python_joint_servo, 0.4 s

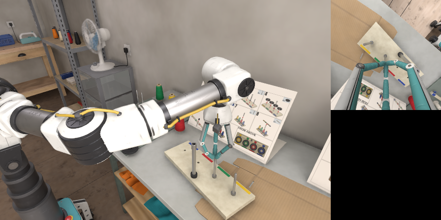R joints 103 75 -87 56 -94 98 66, 532 -649 134, 3 1 -100, -10 100 1, 0, tips 0 -5 200, 5 3 201, -5 3 201. Torso joints 285. Base. Camera 73 -961 630, 55 67 -50, 75 -66 -6
arm.servo_j([1.793, 1.303, -1.516, 0.985, -1.632, 1.714, 1.153])
arm.gripper.move(0.000)
arm.move_thumb(0.000, -0.005, 0.200)
arm.move_index(0.005, 0.003, 0.201)
arm.move_middle(-0.005, 0.003, 0.201)
torso.move(0.285)
base.move(0.000, 0.000, 0.000)

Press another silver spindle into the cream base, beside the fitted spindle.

arm.servo_j([1.753, 1.305, -1.522, 0.983, -1.616, 1.674, 1.151])
arm.move_thumb(0.000, 0.006, 0.197)
arm.move_index(-0.005, -0.002, 0.196)
arm.move_middle(0.005, -0.002, 0.196)
